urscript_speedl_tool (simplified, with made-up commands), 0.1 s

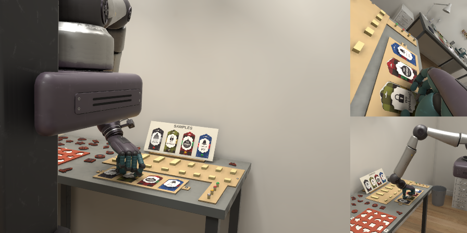R -126 346 973, 5 99 -15, 78 -13 -61, 24, tips 17 20 107, 16 74 108, 6 44 74, -10 40 66, -21 39 59. Base. Camera 348, 1 15 99, 100 -6 0

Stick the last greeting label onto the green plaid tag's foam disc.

speedl(in_tool([0.000, 0.000, 0.000, 0.00, 0.00, 0.00]), a=5)
rq_move(190)
set_thumb([0.000, 0.000, 0.000])
set_index([0.000, 0.000, 0.000])
set_middle([0.000, 0.000, 0.000])
set_ring([0.000, 0.000, 0.000])
set_little([0.000, 0.000, 0.000])
set_base([0.000, 0.000, 0.00])
